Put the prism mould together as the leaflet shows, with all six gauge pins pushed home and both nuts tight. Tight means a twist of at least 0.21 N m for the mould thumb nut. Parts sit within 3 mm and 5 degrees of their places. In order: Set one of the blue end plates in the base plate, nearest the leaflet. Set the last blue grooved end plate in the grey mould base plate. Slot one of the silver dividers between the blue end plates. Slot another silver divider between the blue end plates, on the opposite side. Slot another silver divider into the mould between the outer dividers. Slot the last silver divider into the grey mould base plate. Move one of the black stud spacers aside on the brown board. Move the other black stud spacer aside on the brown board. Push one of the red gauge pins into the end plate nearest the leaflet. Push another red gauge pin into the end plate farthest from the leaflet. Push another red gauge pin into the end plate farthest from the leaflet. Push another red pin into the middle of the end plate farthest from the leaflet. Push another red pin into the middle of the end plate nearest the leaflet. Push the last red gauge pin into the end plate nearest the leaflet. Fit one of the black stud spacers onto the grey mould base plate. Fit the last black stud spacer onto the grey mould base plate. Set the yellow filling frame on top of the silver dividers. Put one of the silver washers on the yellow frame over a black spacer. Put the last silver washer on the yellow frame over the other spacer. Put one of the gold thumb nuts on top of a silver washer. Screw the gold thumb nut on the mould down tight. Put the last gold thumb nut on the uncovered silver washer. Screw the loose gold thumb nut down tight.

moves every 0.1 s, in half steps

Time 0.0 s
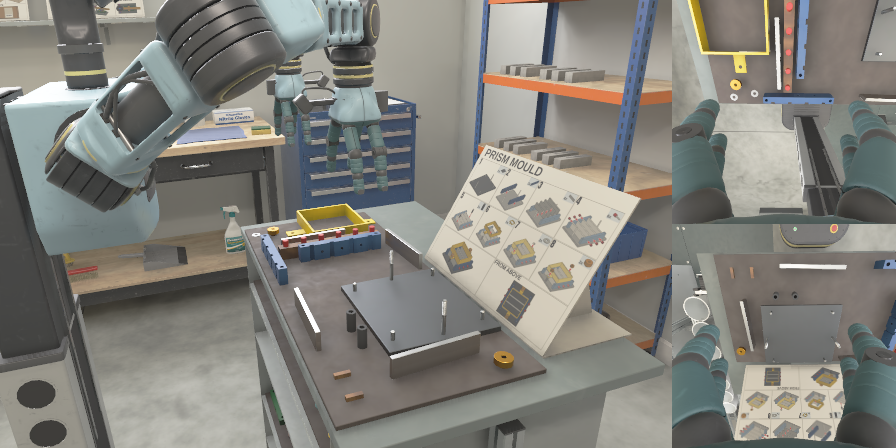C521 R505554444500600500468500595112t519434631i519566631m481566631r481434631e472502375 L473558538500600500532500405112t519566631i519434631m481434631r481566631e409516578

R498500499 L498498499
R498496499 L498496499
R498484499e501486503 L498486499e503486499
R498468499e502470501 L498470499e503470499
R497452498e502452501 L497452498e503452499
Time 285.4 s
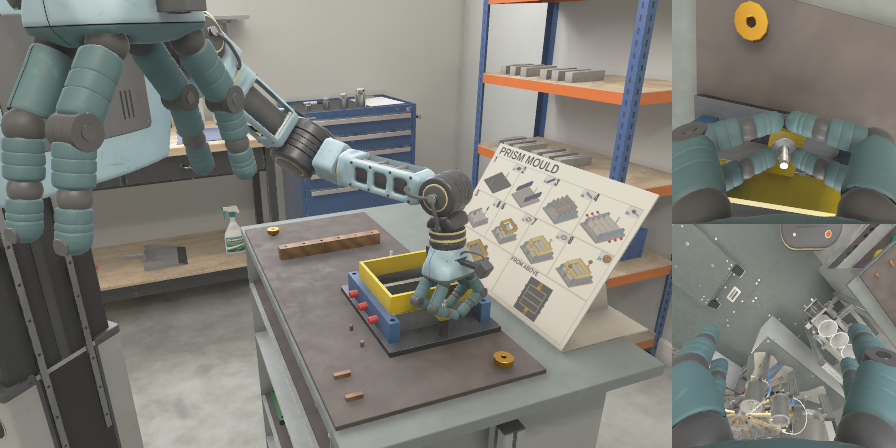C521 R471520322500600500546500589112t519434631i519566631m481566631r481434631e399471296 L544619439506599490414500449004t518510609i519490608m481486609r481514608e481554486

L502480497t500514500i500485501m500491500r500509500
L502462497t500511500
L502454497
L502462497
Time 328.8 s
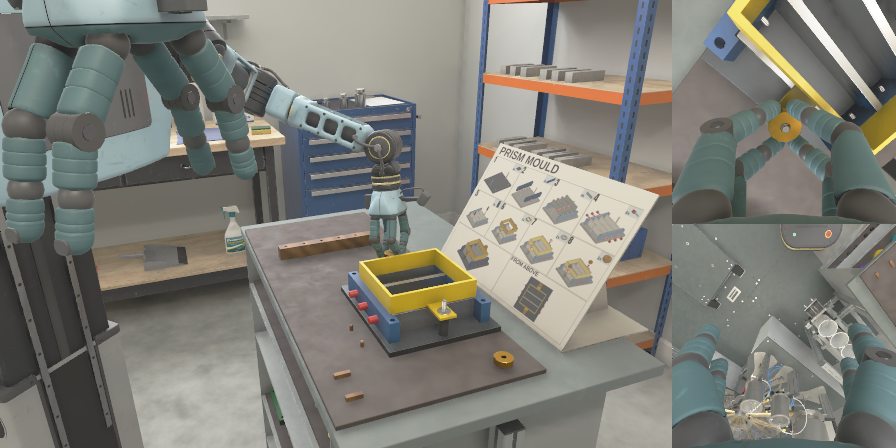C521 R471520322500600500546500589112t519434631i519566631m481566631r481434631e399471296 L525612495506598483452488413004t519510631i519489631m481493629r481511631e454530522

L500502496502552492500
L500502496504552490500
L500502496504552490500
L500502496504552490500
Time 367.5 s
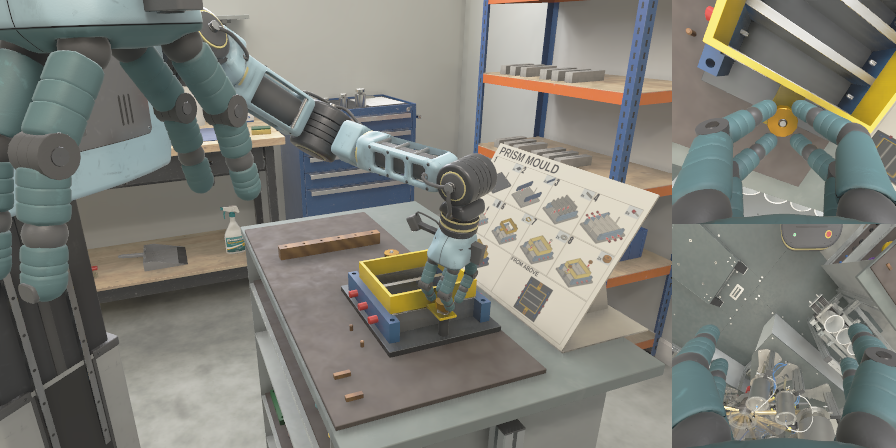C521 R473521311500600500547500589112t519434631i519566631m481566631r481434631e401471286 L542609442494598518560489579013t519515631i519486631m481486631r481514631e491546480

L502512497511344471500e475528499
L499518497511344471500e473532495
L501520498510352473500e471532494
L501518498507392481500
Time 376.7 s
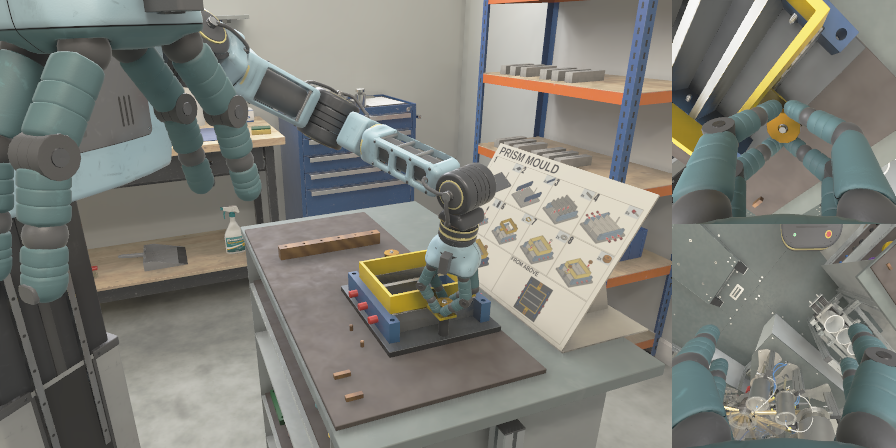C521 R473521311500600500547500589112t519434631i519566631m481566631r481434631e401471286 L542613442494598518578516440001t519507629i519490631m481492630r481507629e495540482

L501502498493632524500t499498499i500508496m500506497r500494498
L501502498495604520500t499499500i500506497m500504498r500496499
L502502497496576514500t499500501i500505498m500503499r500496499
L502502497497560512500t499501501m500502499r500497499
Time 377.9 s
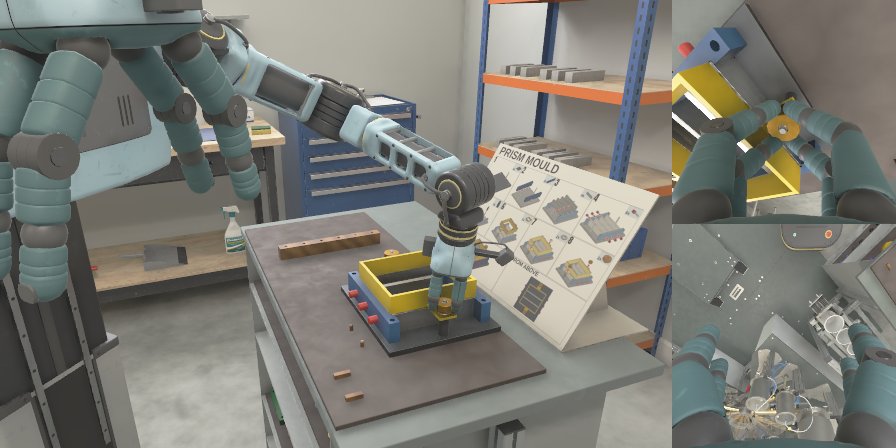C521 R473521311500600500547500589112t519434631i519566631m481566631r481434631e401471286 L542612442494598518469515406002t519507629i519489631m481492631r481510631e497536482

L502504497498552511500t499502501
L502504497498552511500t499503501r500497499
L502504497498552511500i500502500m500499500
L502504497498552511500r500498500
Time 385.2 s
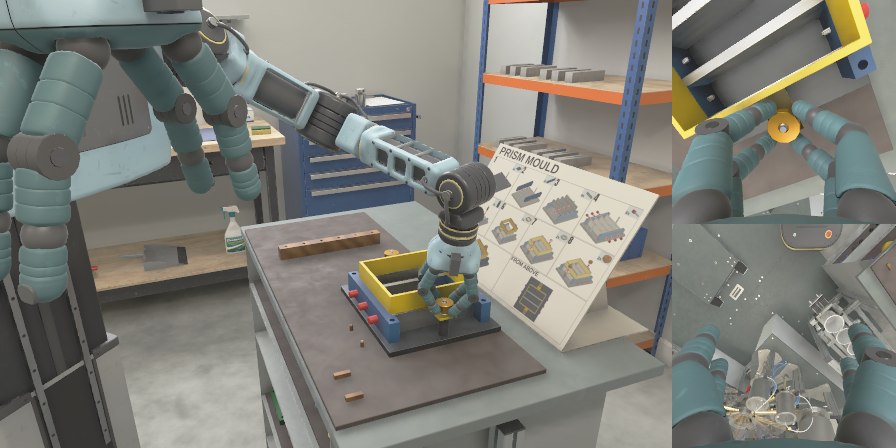C521 R473521311500600500547500588112t519434631i519566631m481566631r481434631e401471286 L542612442494598518598509484013t518515632i519485631m481485631r481514631e494541482

hold
L500504496501506503500t500498500i500502500m500502500r500499500
L500504496501512503500t500495498i500507497m500507497r500493497
L500504496499526506500t500490496i500514494m500515494r500485494
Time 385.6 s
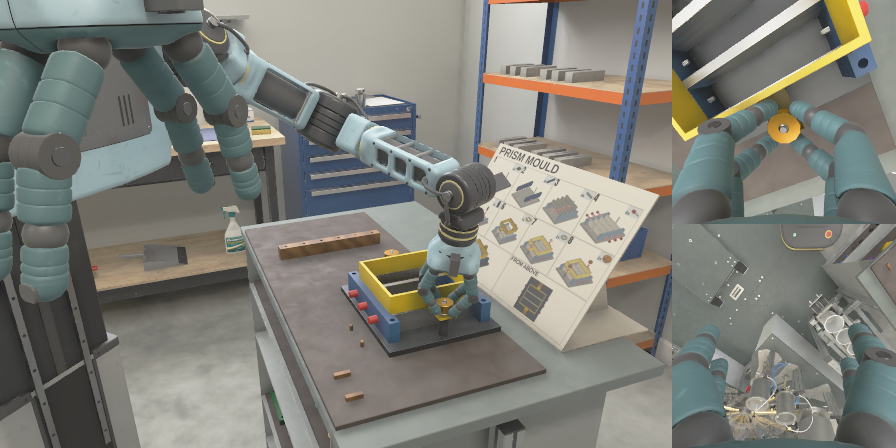C521 R473521312500600500547500589112t519434631i519566631m481566631r481434631e401471286 L542613442494598519598510480008t518512631i519487631m481488630r481514631e494541481

L502504497498538508500t500486494i500521490m500521490r500478490
L502502497496546510500t500492497i500514494m500512495r500484494
L502500497498550508500t500491496i500515493m500514494r500484493
L502500497498550508500t499494498i500511495m500510496r500488495
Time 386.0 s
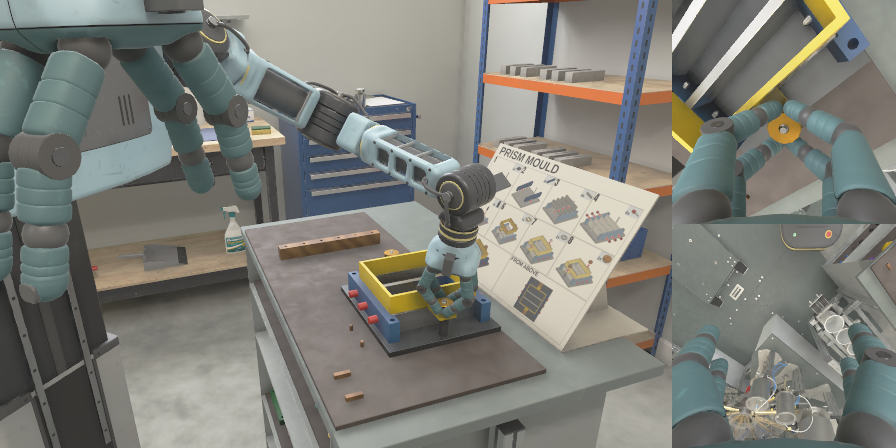C521 R473521311500600500547500589112t519434631i519566631m481566631r481434631e401471286 L542613442494598518589514457000t520507629i519491630m481494629r481509629e495540482

L502500497498550508500t499495498m500508496r500489495
L502500497496550510500r500489496
L502500497496552510500t499497499i500510496m500506497r500490496
L502500497498552511500t499499500i500509497m500503499r500492497
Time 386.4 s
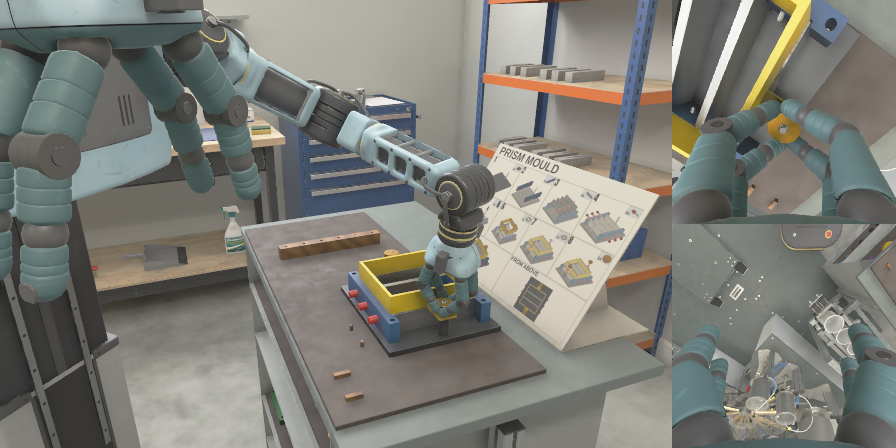C521 R473521312500600500547500589112t519434631i519566631m481566631r481434631e401471286 L542613442494598518574516435000t520504628i519490630m481496628r481510630e495539482

L502500497498552511500t498501501i500506498m500501500r500494498
L504500498498542508500t498503502i500505499m500498501r500495499
R500504496 L502502497500498500500t498505501i500504498m500496501r500496499
Li500505498
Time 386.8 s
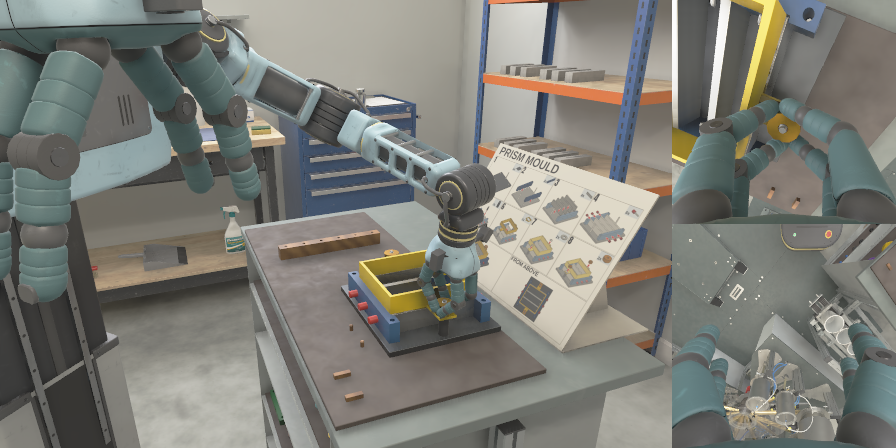C521 R473521311500600500547500589112t519434631i519566631m481566631r481434631e401471286 L542613442494598518563518425000t521504628i519488631m481497628r481511631e495539482

hold
hold
hold
L502502497502510501500
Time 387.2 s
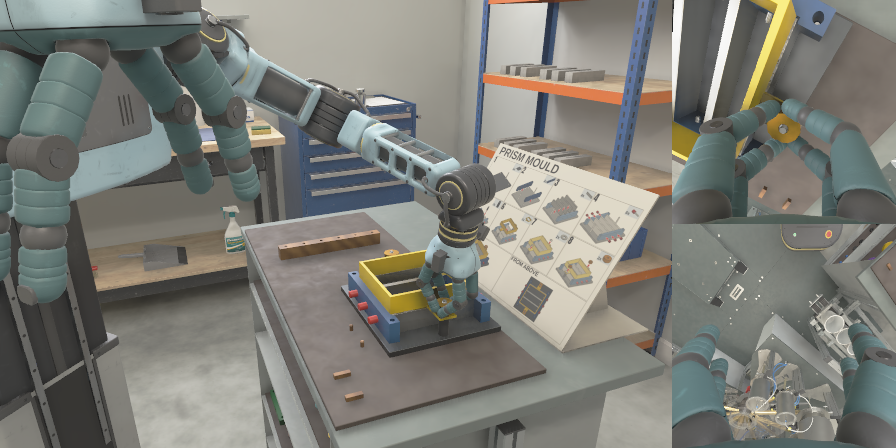C521 R473521311500600500547500589112t519434631i519566631m481566631r481434631e400471286 L542613442494598518567517428000t521506628i519489631m481496628r481510631e495539482

L502502497501518503500t498498500i500511496m500504498r500490496
L502502497500526504500t498492496i500521489m500513492r500480489
L502502497499528506500t498486492i500530482m500522485r500471482
L502502497499530506500
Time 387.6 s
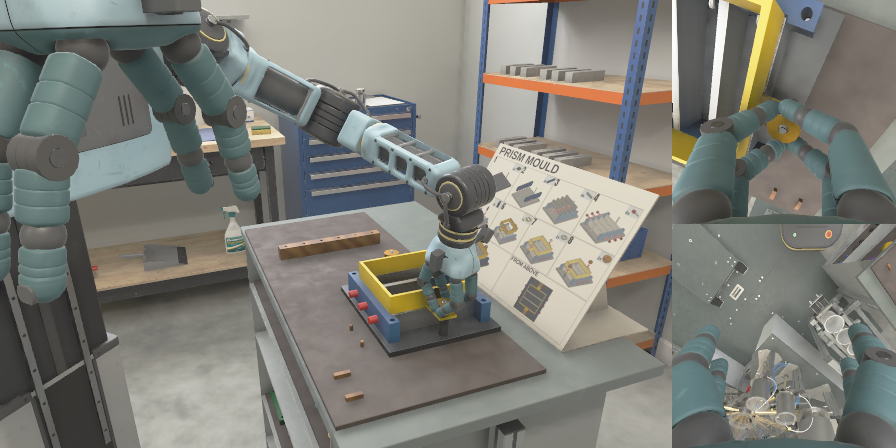C521 R473521311500600500547500589112t519434631i519566631m481566631r481434631e400471286 L542613442493598518558519420000t521502627i519490630m481498628r481509630e495539482

L502500497499532506500i500530482m500521486r500471482
L502500497499534506500
L502500497497532505500
L502500497498524503500
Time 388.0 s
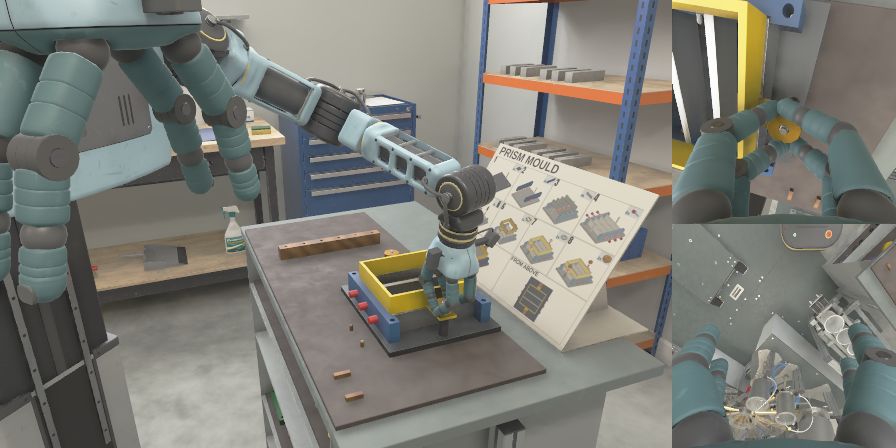C521 R473521311500600500547500589112t519434631i519566631m481566631r481434631e400471286 L542613442493598518543519412000t522501627i519490630m481500627r481509630e496538482

hold
R500504496 L502502497500498500500
hold
hold
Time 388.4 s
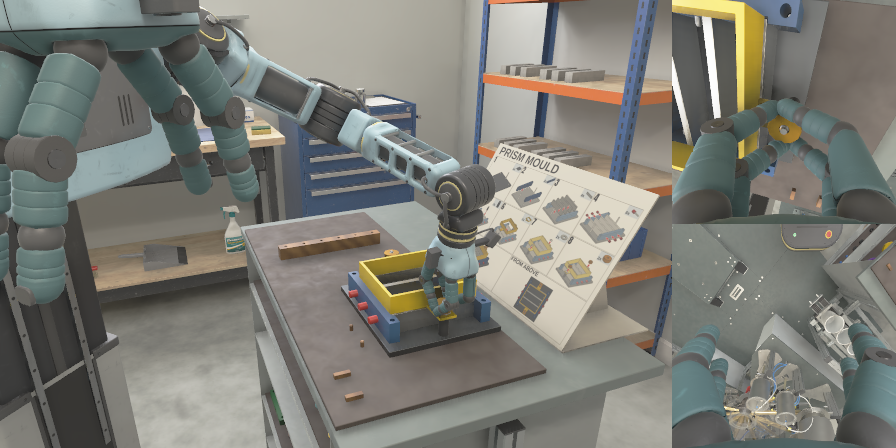C521 R473521311500600500547500589112t519434631i519566631m481566631r481434631e400471286 L542613442494598518543519412000t522501627i519490630m481500627r481509630e496538482

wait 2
L502500497t498490494
L502498497t498494497i500523488m500513492r500477488
L502492497t499504501i500509496m500499499r500492496
L502484497t499512504i500497500m500487503r500504500
L502470497t498513504i500495501m500485504r500505501
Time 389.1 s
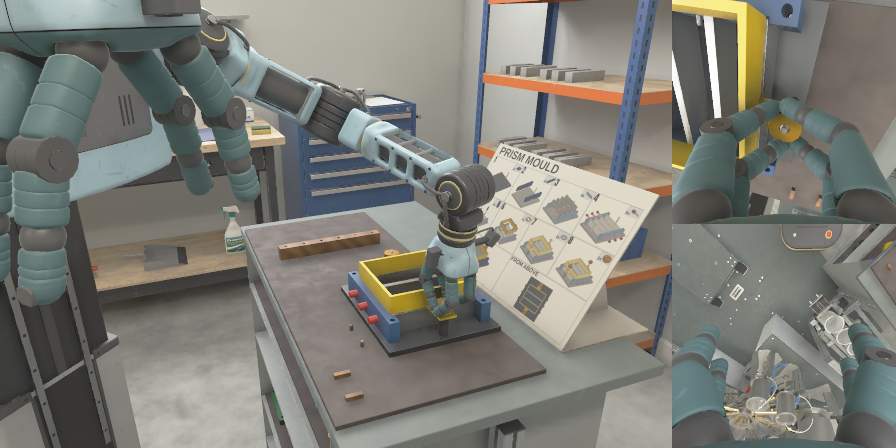C521 R473521311500600500547500589112t519434631i519566631m481566631r481434631e400471286 L542613442493598518544519412000t522505628i519489631m481498627r481511631e496538482

L503458495t498514504i500495500m500483504
L502462497t497511502i500496500m500483504r500503500
Lt497503501i500499500m500494502
Lt498498500m500501500r500501500
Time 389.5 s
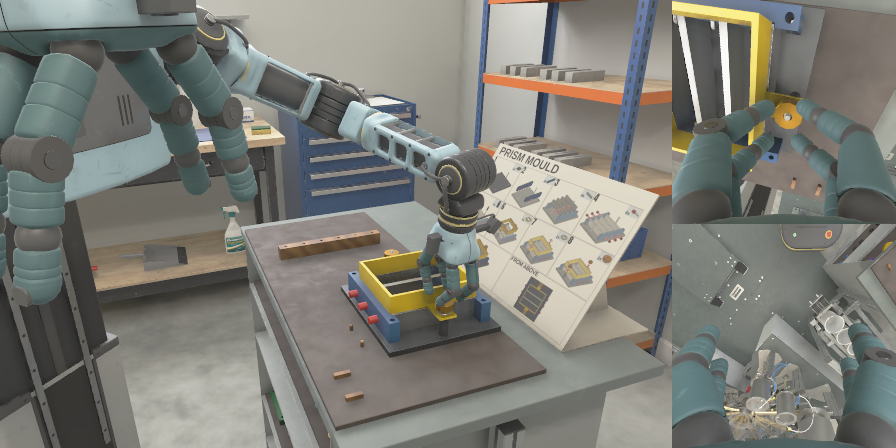C521 R473521311500600500547500589112t519434631i519566631m481566631r481434631e400471286 L542607442494598518543519412019t519519632i519484631m481482632r481515631e496536484

hold
hold
Lr500499500
Lt501499500
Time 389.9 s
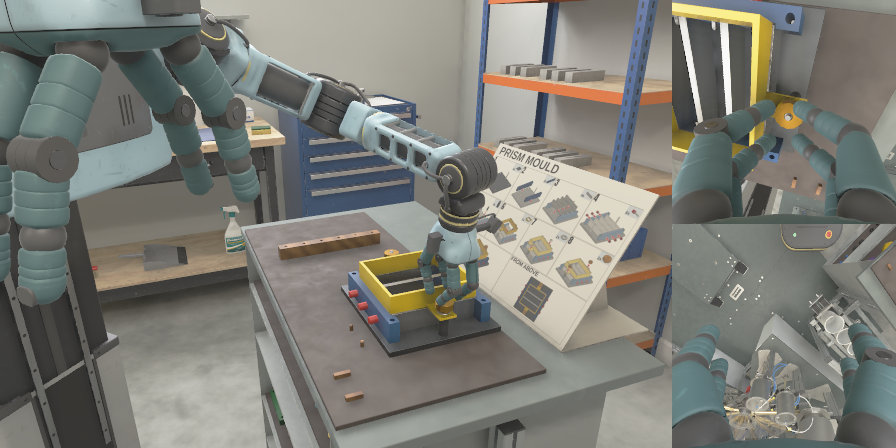C521 R473521311500600500547500589112t519434631i519566631m481566631r481434631e400471286 L542607442494598518543519412015t518516631i519484631m481484631r481516631e496536484

hold
L500502496
L500502496
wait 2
L498484499
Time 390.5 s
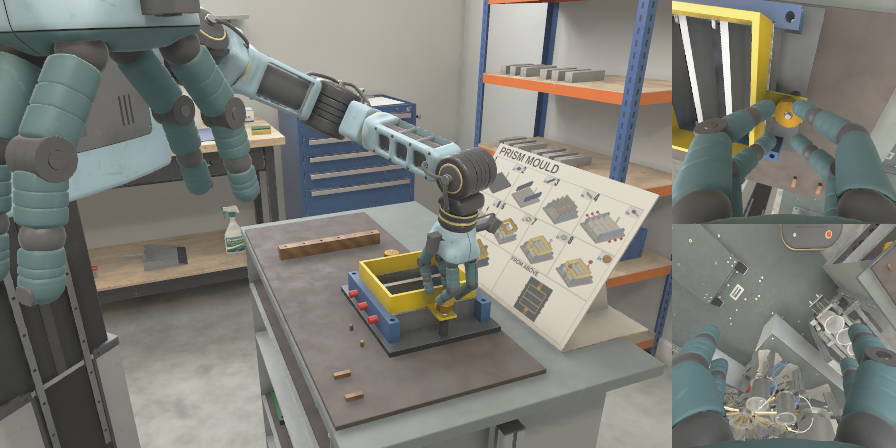C521 R473521311500600500547500589112t519434631i519566631m481566631r481434631e400471286 L542607442493598518543519412014t519515631i519485631m481484631r481515631e496536484

L495466504498500499500
L486440515494500499500
L476420528489500495500
L463400541484500495500
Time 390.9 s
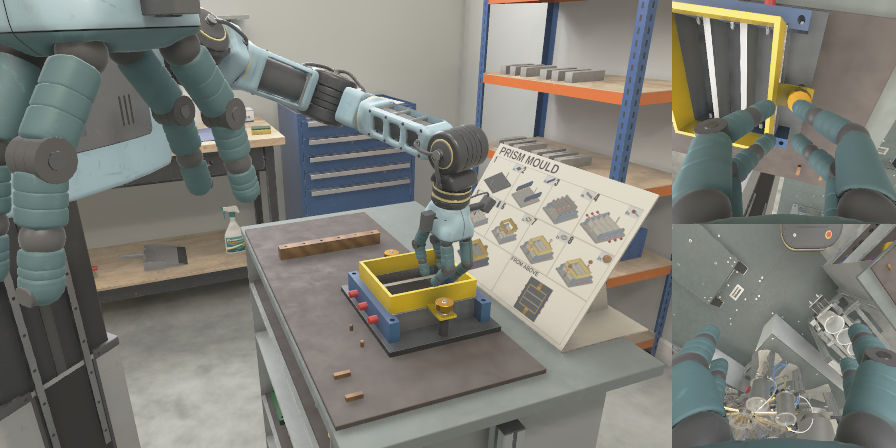C521 R473521311500600500547500589112t519434631i519566631m481566631r481434631e400471286 L539597445496599514543515411014t519515631i519485631m481485631r481515631e494531489

L456390548480500495500
L455390547482502496500
L458400542483500497500
L467420531487500499500
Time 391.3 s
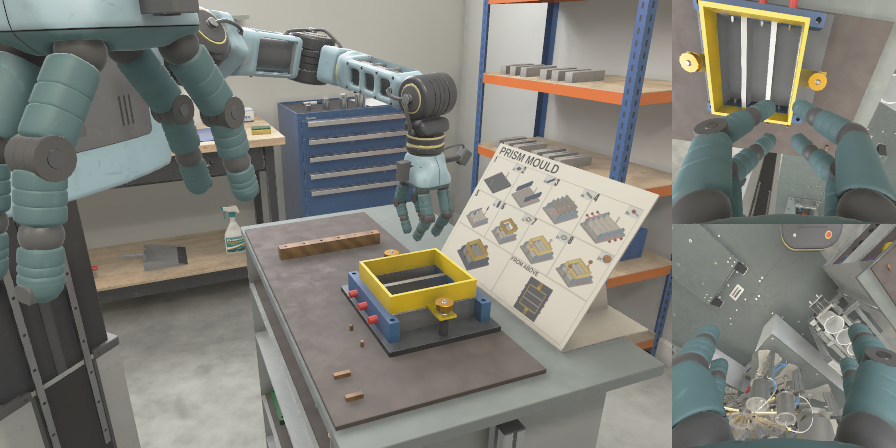C521 R473521312500600500547500589112t519434631i519566631m481566631r481434631e400471286 L532580453500600504543504410014t519515631i519485631m481485631r481515631e486514503

L476442523488500500500
L488466512
L495484504
hold
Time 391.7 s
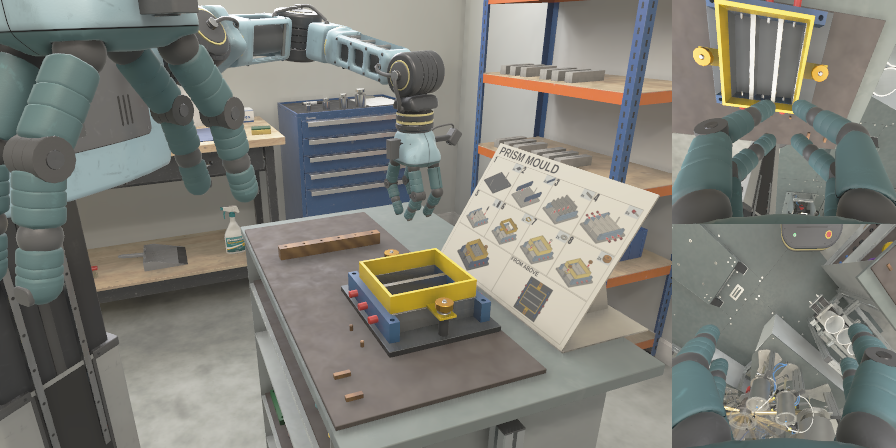C521 R473521311500600500547500588112t519434631i519566631m481566631r481434631e400471286 L530574455500600500543500410014t519515631i519485631m481485631r481515631e481503507

hold
hold
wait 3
L504502493
hold
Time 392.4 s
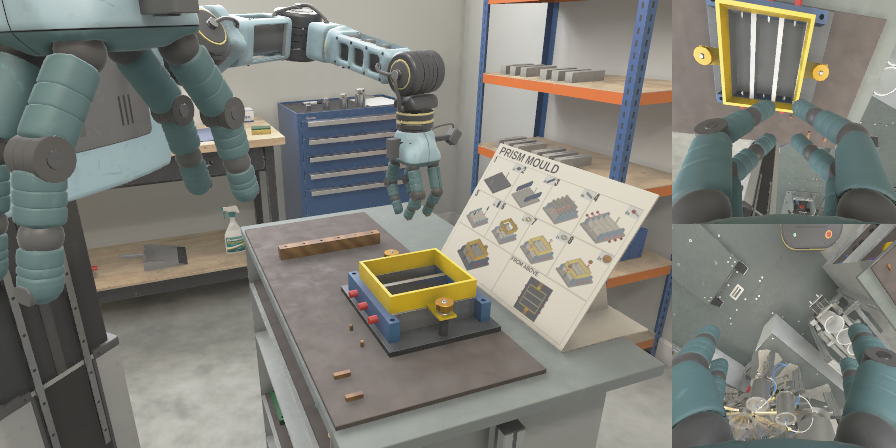C521 R473521311500600500547500589112t519434631i519566631m481566631r481434631e400471286 L530574455500600500543500410014t519515631i519485631m481485631r481515631e481503508

hold
hold
hold
hold
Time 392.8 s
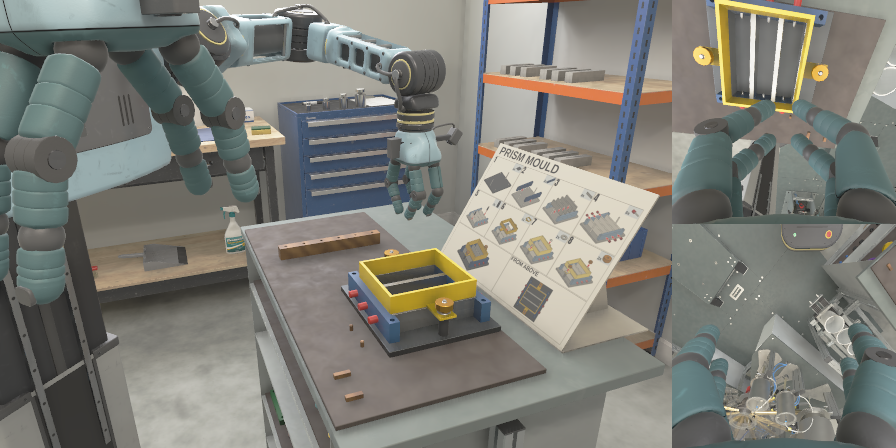C521 R473521311500600500547500589112t519434631i519566631m481566631r481434631e400471286 L530573455500600500543500410014t519515631i519485631m481485631r481515631e481503507

hold
hold
hold
hold
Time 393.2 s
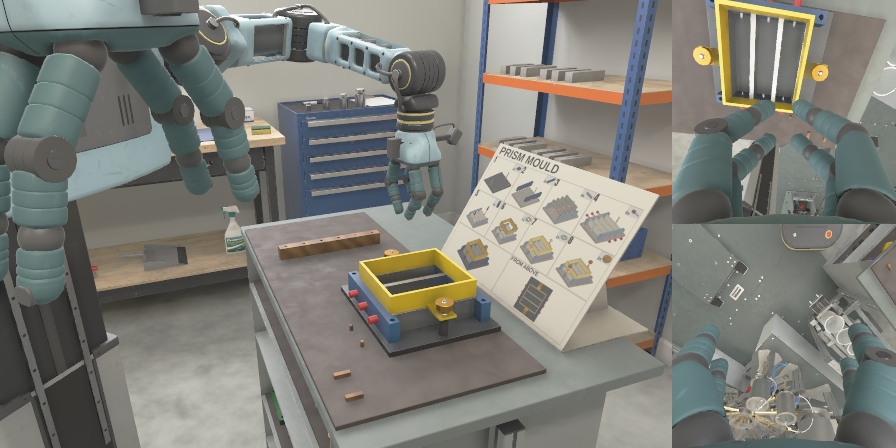C521 R473521311500600500547500589112t519434631i519566631m481566631r481434631e400471286 L530573455500600500543500410014t519515631i519485631m481485631r481515631e481503507

done
